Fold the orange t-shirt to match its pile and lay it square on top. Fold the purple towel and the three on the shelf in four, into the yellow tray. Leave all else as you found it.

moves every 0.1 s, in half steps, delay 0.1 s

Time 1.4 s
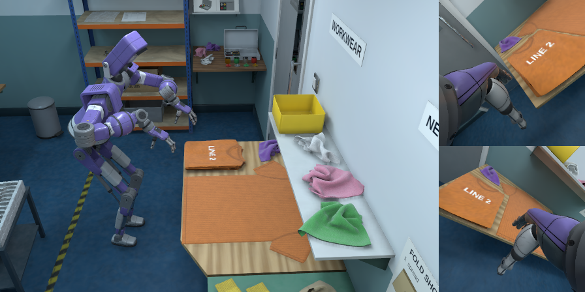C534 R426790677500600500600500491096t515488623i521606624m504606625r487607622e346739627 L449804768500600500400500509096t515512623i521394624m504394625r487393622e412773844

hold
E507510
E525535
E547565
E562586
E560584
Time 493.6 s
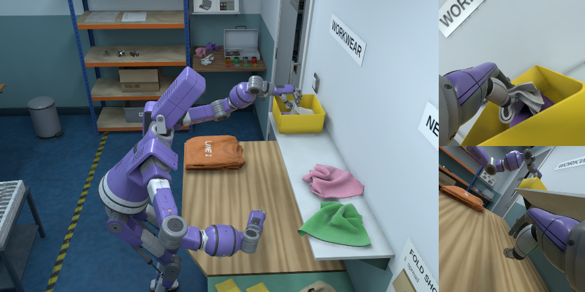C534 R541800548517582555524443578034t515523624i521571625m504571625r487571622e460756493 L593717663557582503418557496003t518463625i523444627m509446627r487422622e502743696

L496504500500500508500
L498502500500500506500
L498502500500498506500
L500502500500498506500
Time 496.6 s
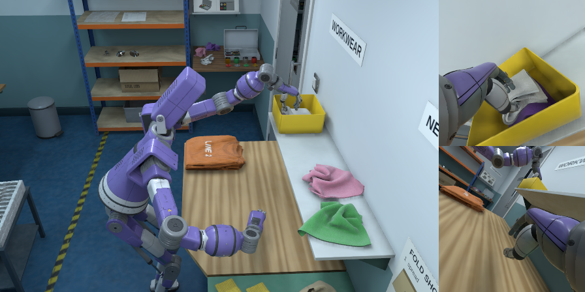C534 R541800548517582555524443578034t515523624i521571625m504571625r487571622e460756493 L589721663515599501401515495032t514477624i521430625m504430625r487430621e506726684

L504498500500500504500
L502500500500500504500
L502500500
hold
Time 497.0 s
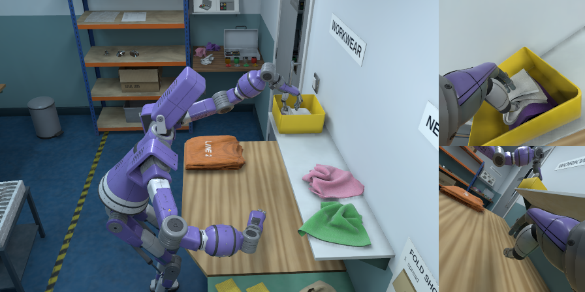C534 R541800548517582555524443578034t515523624i521571625m504571625r487571622e460756493 L589721663512599501401512495031t514476624i521431625m504430625r487430621e506724682

hold
hold
L494492500500500504500
L490484500500500506500
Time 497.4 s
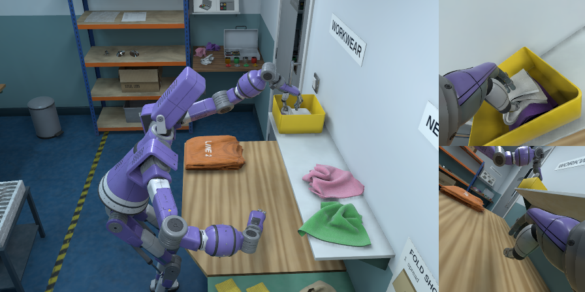C534 R541800548517582555524443578034t515523624i521571625m504571625r487571622e460756493 L589721663511599501401511495031t514476624i521431625m504430625r487430621e506724682

L484474499500500506500
L482470499500498506500
L480464499
L480460499500500498500
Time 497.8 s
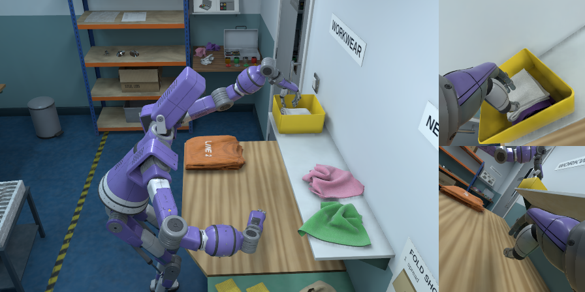C534 R541800548517582555524443578034t515523624i521571625m504571625r487571622e460756493 L586716663506600501400506495031t514476624i521431625m504430625r487430621e505719680

L480456499500502494500
L484456499500504490500
L486458497501506488500
L490462498500506490500
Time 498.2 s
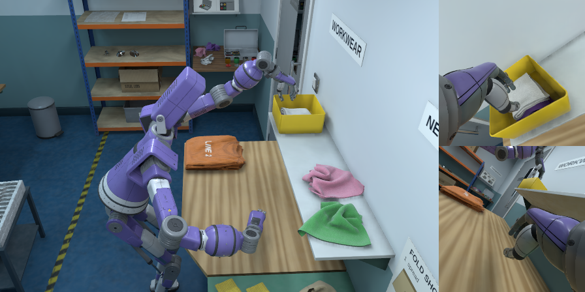C534 R541800548517582555524443578034t515523624i521571625m504571625r487571622e460756493 L582707663511599501401511497031t514476624i521431625m504430625r487430621e504715680

L492468498500506492500
L494476498500504492500
L498486498
hold
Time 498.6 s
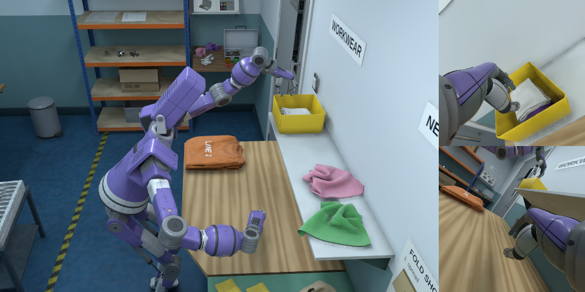C534 R541800548517582555524443578034t515523624i521571625m504571625r487571622e460756493 L581701662518598501402518500031t514476624i521431625m504430625r487430621e503713681

hold
hold
B500498500
B502493500
B505487500
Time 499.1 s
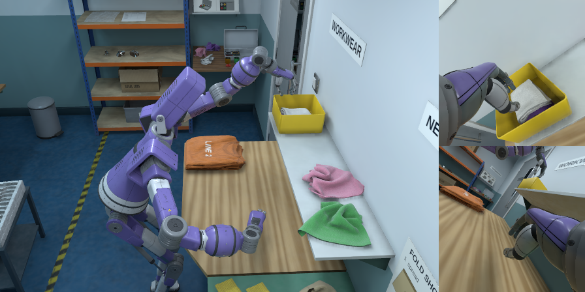C534 R541800548517582555524443578034t515523624i521571625m504571625r487571622e460756493 L581700662518598500402518500031t514476624i521431625m504430625r487430621e503713681

B509480500
B511473500
B513468500
B514466500
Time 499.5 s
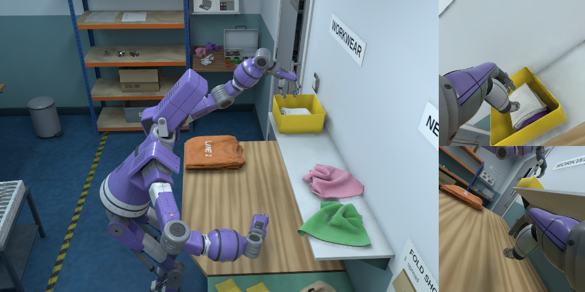C534 R545799540517582555524443578034t515523624i521571625m504571625r487571622e464756485 L584700655518598500402518500031t514476624i521431625m504430625r487430621e506713673

B514465501
B514465501
B513468500
B512471500
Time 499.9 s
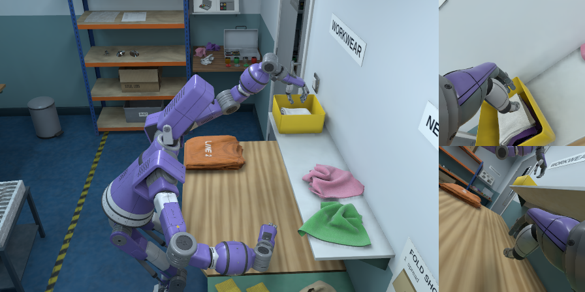C534 R551800526517582555524443578034t515523624i521571625m504571625r487571622e470756471 L591700641518598501402518500031t514476624i521431625m504430625r487430621e512713659

B509477500
B507483500
B504490500
L498500504
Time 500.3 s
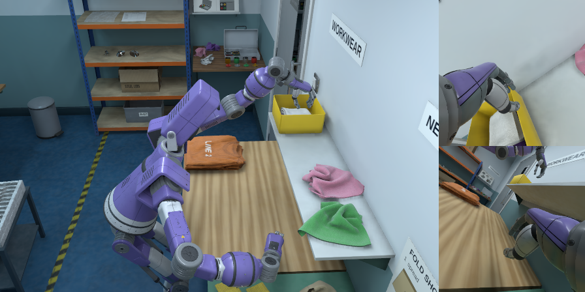C534 R556800516517582555524443578034t515523624i521571625m504571625r487571622e475756461 L595701631518598501402518500031t514476624i521431625m504430625r487430621e517713649

hold
hold
hold
hold
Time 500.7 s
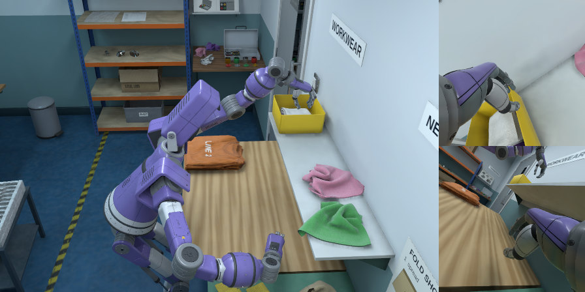C534 R556799515517582555524443578034t515523624i521571625m504571625r487571622e475756460 L595700630518598500402518500031t514476624i521431625m504430625r487430621e517713649

hold
hold
hold
L501500488502506500500t501502500i500498500m500498500r500498500
L501500474504512498500
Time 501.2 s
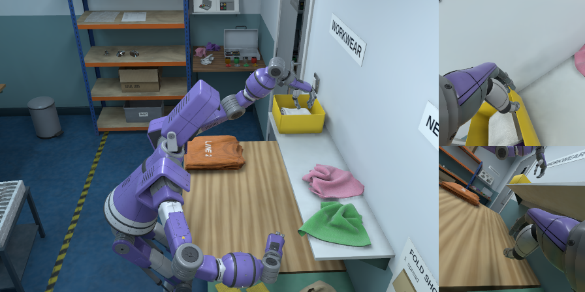C534 R556800515517582555524443578034t515523624i521571625m504571625r487571622e475756460 L596700630518598500402518500031t514476624i521431625m504430625r487430621e517713648

L502502460506516496500t500501500
L502504454506518496500
L504506450508522496500
L507506448508526496500
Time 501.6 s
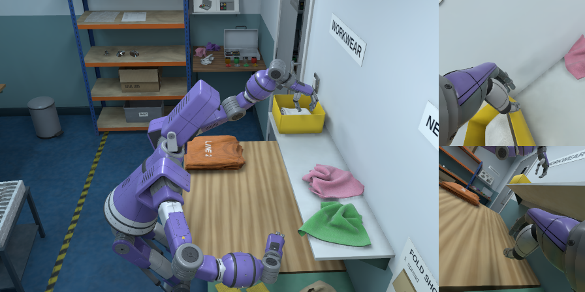C534 R556800515517582555524443578034t515523624i521571625m504571625r487571622e475756460 L596701623520598502403519511034t515478624i521429626m504428625r487428621e518714646

L507510442510528496500
L507512438510530496500
L507516434510530494500
L509518432510532494500
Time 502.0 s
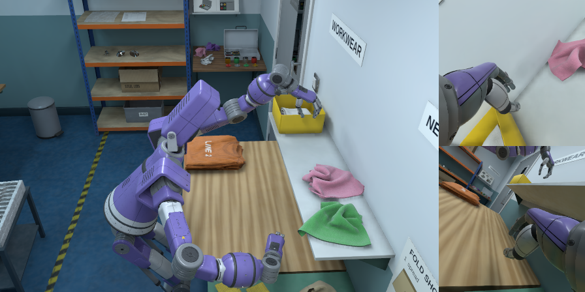C534 R556800515517582555524443578034t515523624i521571625m504571625r487571622e475756460 L597703611523597505407520531034t515478624i521429626m504428625r487428621e520714641

L511522432512534495500
L511526432512534495500
L511528436512534495500
L513528439510534494500
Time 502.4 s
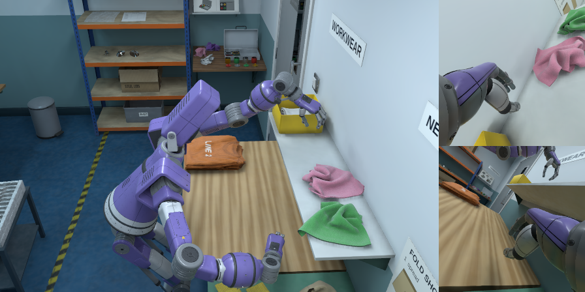C534 R556800515517582555524443578034t515523624i521571625m504571625r487571622e475756460 L600707597528596507418520554034t515478624i521429626m504428625r487428621e521716634

L513530441510532494500
L513534443510530494500
L513540449510528494500
L512550453510526496500e501514486
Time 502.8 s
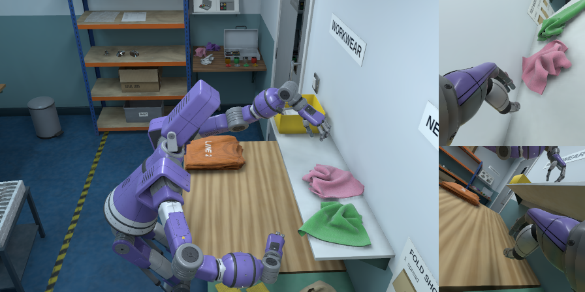C534 R556800515517582555524443578034t515523624i521571625m504571625r487571622e475756460 L602713585534594508434518573034t515478624i521429626m504428625r487428621e522718627

L514554461508524496500e502512496
L514552469506520496500e504510500
L511546473504518496500e504512498
L509538478504514498500e502506494
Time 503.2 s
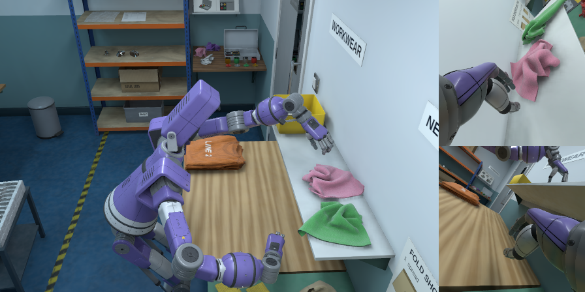C534 R556800515517582555524443578034t515523624i521571625m504571625r487571622e475756460 L605724576538592508448514584034t515478624i521429625m504428625r487428621e522720625

L505524486502508500500e500502496
hold
hold
hold
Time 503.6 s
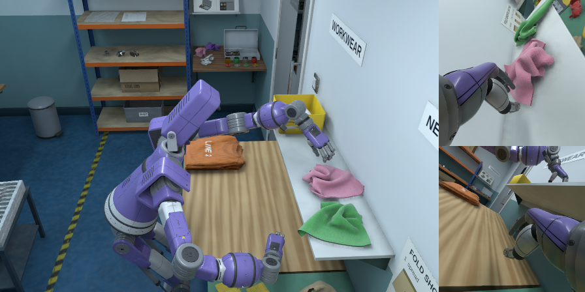C534 R556799515517582555524443578034t515523624i521571625m504571625r487571622e475756460 L606729573539592507453513588034t515478624i521429626m504428625r487428621e522721624

L498510502
L494520502
L488530501
L486532501
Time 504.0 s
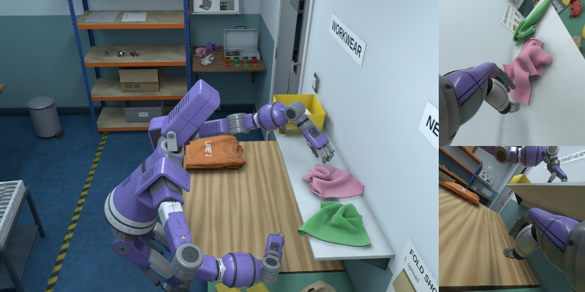C534 R556800515517582555524443578034t515523624i521571625m504571625r487571622e475756460 L606731573539592507453513587034t515478624i521429626m504428625r487428621e523723626

L488532501
L490526502
L494514500
hold
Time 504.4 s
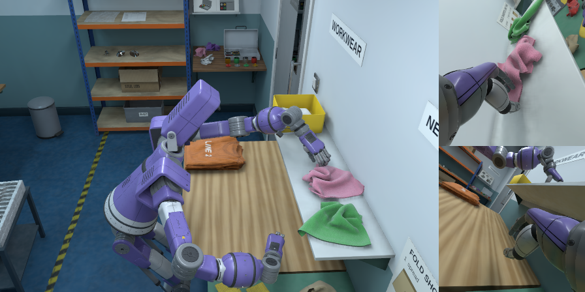C534 R556800515517582555524443578034t515523624i521571625m504571625r487571622e475756460 L603737573539592507453513587034t515478624i521429626m504428625r487428621e524730632

hold
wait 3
L502498500
hold
L500500500
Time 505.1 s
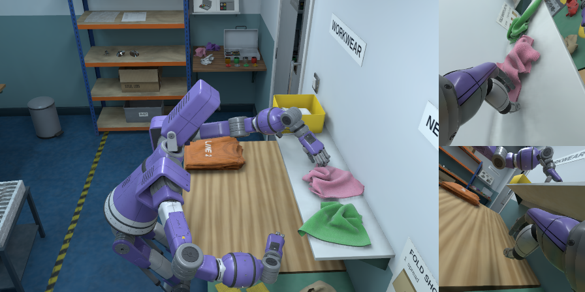C534 R556800515517582555524443578034t515523624i521571625m504571625r487571622e475756460 L603737573539592507453513587034t515478624i521429626m504428625r487428621e524730632

hold
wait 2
L500502500
hold
L500502500
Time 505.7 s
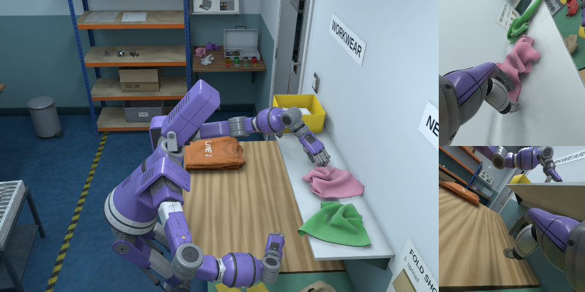C534 R556800515517582555524443578034t515523624i521571625m504571625r487571622e475756460 L603738573539592507453513587034t515478624i521429626m504428625r487428621e524730632

hold
hold
L500502500
hold
L500502500
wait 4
L502504500t501501501
hold
hold
Lt501495500i500505500m500504501r500504500
Lt501494500
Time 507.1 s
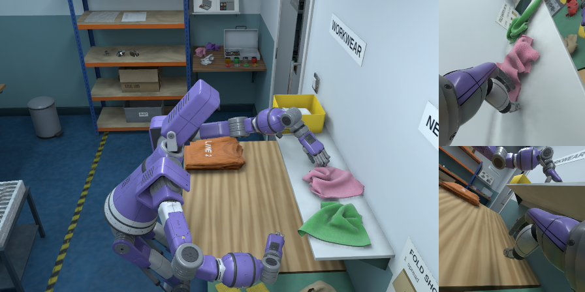C534 R556800515517582555524443578034t515523624i521571625m504571625r487571622e475756460 L603738573539592507453513587034t514477625i521429626m504428625r487428621e524730632

Lt501493500i500506500m500505500r500504500
Lt501494500i500506500m500506500r500504500
Lt501494500i500506500m500506500r500504500
Lt501494500i500506500m500505500r500504500
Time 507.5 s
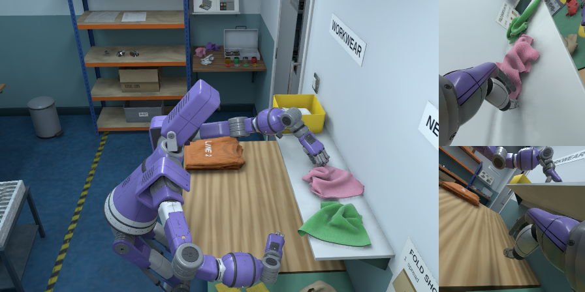C534 R556800515517582555524443578034t515523624i521571625m504571625r487571622e476756460 L603738573539592507453513587019t514470625i521437626m504435626r487434621e524731632

Lt501494500i500506500m500506500r500504500
Lt501494500i500506500m500506500r500504500
Lt500494500i500507500m500506500r500505500
Lt500494499i500507499m500506499r500505500
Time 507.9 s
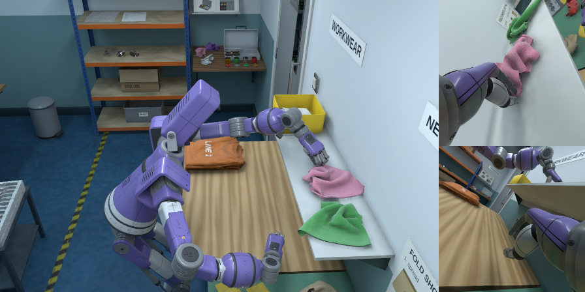C534 R556800515517582555524443578034t515523624i521571625m504571625r487571622e475756460 L603738573539592507453513587005t515463625i521443626m504443626r487439621e524731632

Lt500493500i500508499m500506500r500505500
Lt500493499i500508498m500506499r500505500
Lt500493499i500503499m500505500r500505500
Lt501490497i499507498m500502499r500507500
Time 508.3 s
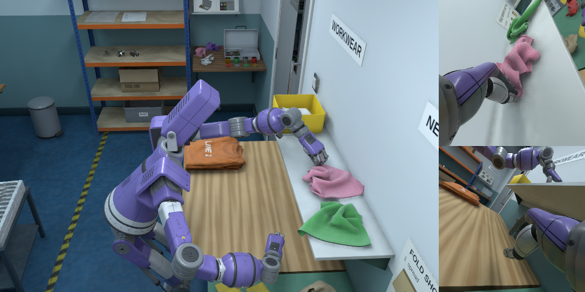C534 R556800515517582555524443578034t515523624i521571625m504571625r487571622e475756460 L603738573539592507453513587000t514459625i522448626m504450625r487446621e524731632

Lt503475489i498516494m501506497r501507500
Lt506462479i497525488m501510494
Lt506461476i496525487m501512493
Lt507464478
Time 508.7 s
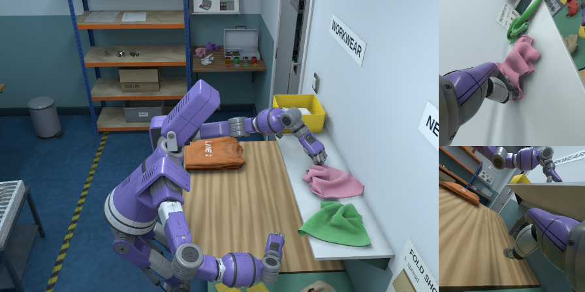C534 R556800515517582555524443578034t515523624i521571625m504571625r487571622e475756460 L603738573539592507453513587000t514452623i523452625m504450625r488453622e524731632

Lm502513493
hold
hold
L500504500
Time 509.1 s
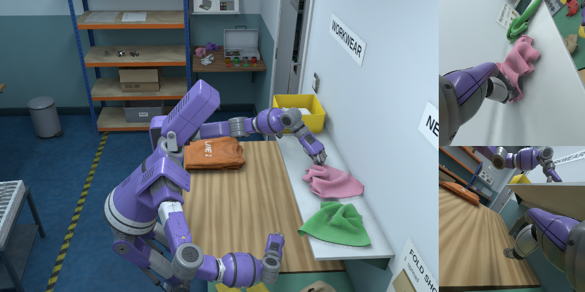C534 R556800515517582555524443578034t515523624i521571625m504571625r487571622e475756460 L603738573539592507453513587000t513449622i521453625m503450625r488453621e524731632

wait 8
L498496504498502500500
L494488506496502500500
L492478508492500500500
L490468508488500499500
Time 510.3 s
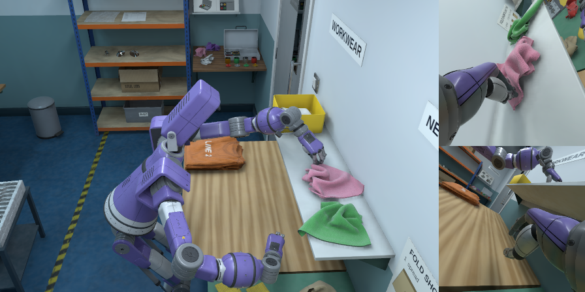C534 R556800515517582555524443578034t515523624i521571625m504571625r487571622e475756460 L602737574539592505454515588000t513449622i521453625m503450625r488453621e524731633

L488466509488500499500
L488468507490500500500
L492472508490500500500t502508503i500497501m501500500r500496500
L494478506492502500500
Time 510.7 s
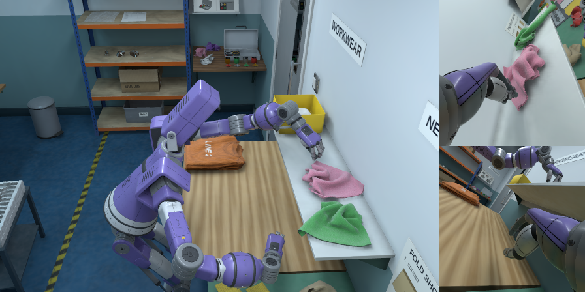C534 R556800515517582555524443578034t515523624i521571625m504571625r487571622e475756460 L600731575539592498454521586000t513449622i521453625m503450625r488453621e524730637

L496488504t503507502
Lt503500500i499503499m501502499
Lt502499499
Lt502499499i500503499m500502499
Lt502503500i501500500m500501499
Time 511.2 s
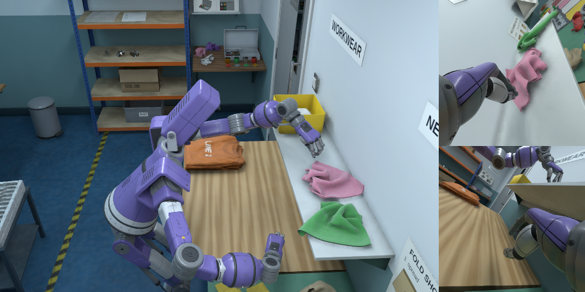C534 R556800515517582555524443578034t515523624i521571625m504571625r487571622e475756460 L599728576540592495455525586000t513452623i522450626m504449626r488450621e524730638

Lt501504501i501499501m499500500
Lt501504501
Lt501504500
Lt501502500
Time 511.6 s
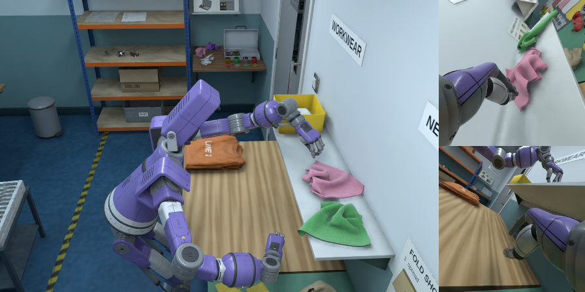C534 R556800515517582555524443578034t515523624i521571625m504571625r487571622e475756460 L599728576540592495455525586000t513453622i523450625m502449626r488450621e524730638

Lt501501500i500500501
L500500500498498502500t500503501i501498501m500499500r499498500
L502502498498492504500t500512502i502491502m499492501r499490501
L504504498498488508500t500523502i501481502m500482501r500486500
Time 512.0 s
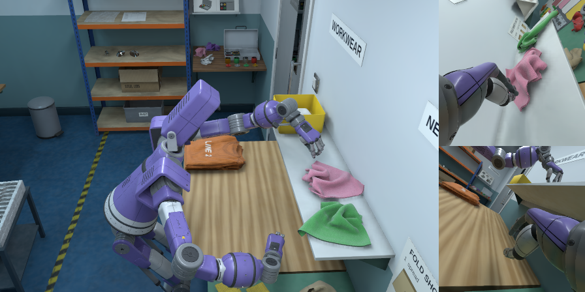C534 R556800515517582555524443578034t515523624i521571625m504571625r487571622e475756460 L599728576539592495455525586000t513454622i523450626m502449626r488450621e524730638

L506504496498484510500t501524501i500477501m500485500r501484500
L506502496498480510500t501516500i499484499m501486499r501490499
L506502494497478512500t501507500i498493498m501493499r500491500
L506504496497476514500
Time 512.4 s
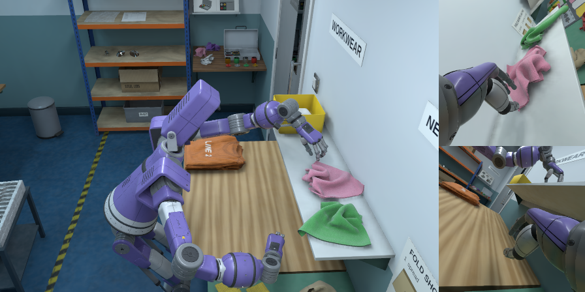C534 R556800515517582555524443578034t515523624i521571625m504571625r487571622e475756460 L600728575535594496445523580030t513476624i524430628m502433626r488434622e524729635

L508506494497474514500t501500500m501499500
L508504496497474514500
L508504494495474514500
L508506496495476514500t501499501i499501500
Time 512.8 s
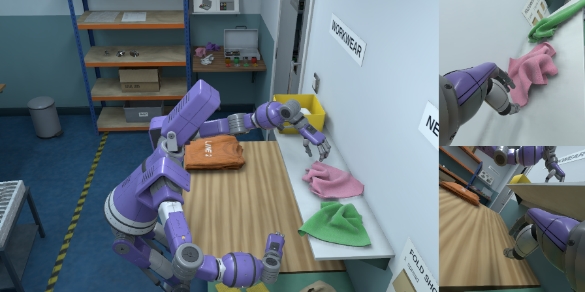C534 R556800515517582555524443578034t515523624i521571625m504571625r487571622e475756460 L601729574524597500428518567038t514480624i522427626m504427626r488427622e523725630

L506504496497478512500
L504502496500482510500
L504504498500486508500i500500499
L504502498498490506500e495484488
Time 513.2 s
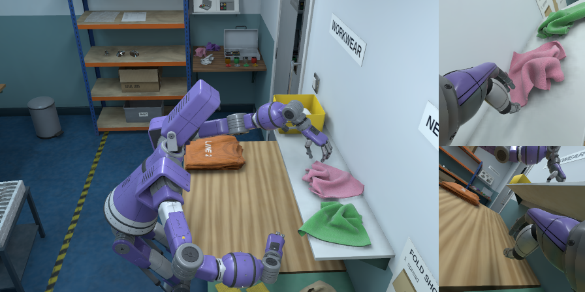C534 R556800515517582555524443578034t515523624i521571625m504571625r487571622e475756460 L602731574515599501417512555037t515479625i521428626m504427626r488427622e523722624

hold
L500498502500498500500
L500500500
hold
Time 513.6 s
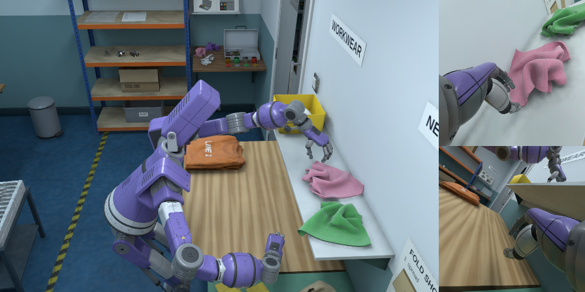C534 R556800515517582555524443578034t515523624i521571625m504571625r487571622e475756460 L603731573512599500414510551037t515479625i521428625m504427626r488427622e522719623

hold
L500514500
L500526500e505512520
L500534502e505518528
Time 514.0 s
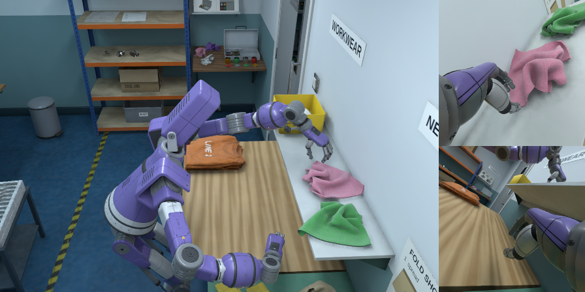C534 R556799515517582555524443578034t515523624i521571625m504571625r487571622e475756460 L603732573513599501414510551037t515479625i521428625m504427626r488427622e522720623

L500530500
L500522500
L500506498
hold
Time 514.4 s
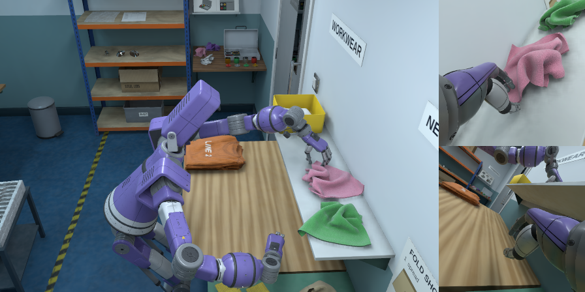C534 R556800515517582555524443578034t515523624i521571625m504571625r487571622e475756460 L603738574513599501414510550037t515479625i521428625m504427626r488427622e523724627

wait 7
L500502500
hold
hold
hold
L500502500
hold
L500504500
hold
hold
Lt500497500i500501501m500504500r500503500
Lt500495500i500504501m500506500r500505500
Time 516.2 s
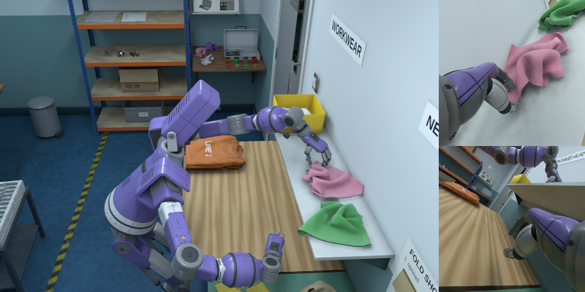C534 R556800515517582555524443578034t515523624i521571625m504571625r487571622e475756460 L603738573512599501414510551036t515478624i521428625m504427626r488427622e523724627

Li500505500m500506499r500505500
Lt500495500i500507500m500506500r500505500
Lt500495500i500507500m500506500r500505500
Lt500495500i500506500m500505500r500505500
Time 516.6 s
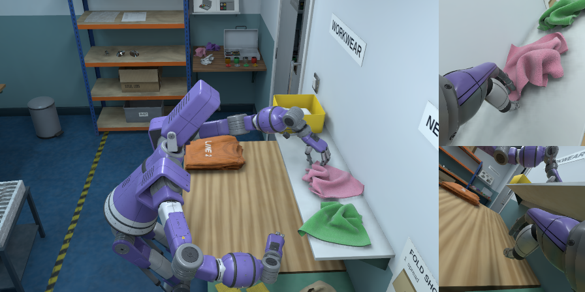C534 R556800515517582555524443578034t515523624i521571625m504571625r487571622e475756460 L603738573512599501414510551024t515474625i521434626m504435626r488434622e523724627

Lt500495500i500507500m500506500r500505500
Lt500495500i500507500m500506500r500505500
Lt500495500i500507500m500506500r500505500
Lt501494499i500508499m500506499r500505500
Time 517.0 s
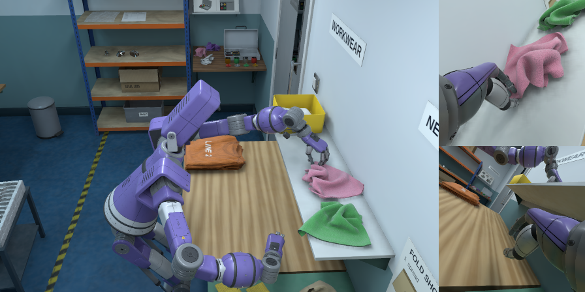C534 R556800515517582555524443578034t515523624i521571625m504571625r487571622e475756460 L603738573512599501414510551011t514468625i521442626m504442626r488440622e523724627

Lt501494500i500508499m500506500r500505500
Lt500495500i500507499m500506500r500505500
Lt500495500i500507498m500505500r500505500
Lt500493499m500505499r500505500
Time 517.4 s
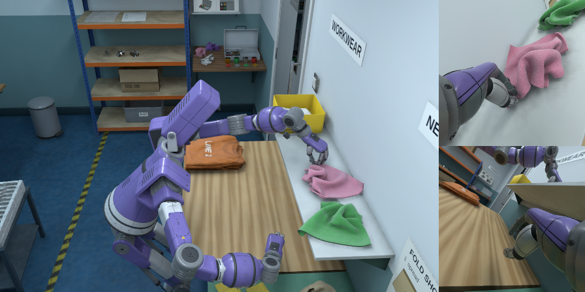C534 R556800515517582555524443578034t515523624i521571625m504571625r487571622e475756460 L603738573513599501414511551000t515464625i522448626m504450626r488446622e523724627

Lt500492499i499503499r500505500
Lt501488496i498507497r500505500
Lt503473488i497516493m501508495
Lt506460478i497525488m502513493
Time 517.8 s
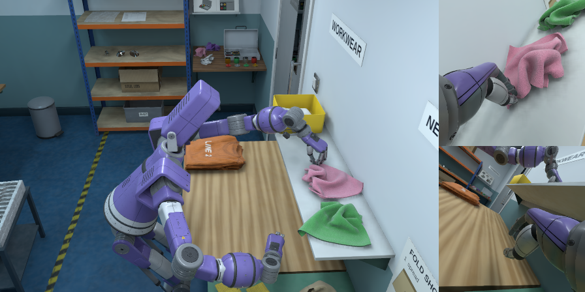C534 R556800515517582555524443578034t515523624i521571625m504571625r487571622e475756460 L603738573513599501414511551000t514462625i521448626m503451626r488452622e523724627

Lt506459476i495525487m502514492
Lt506467479i494517490m502512493
Li496519489
Lt507471481i497520489m501513493
hold
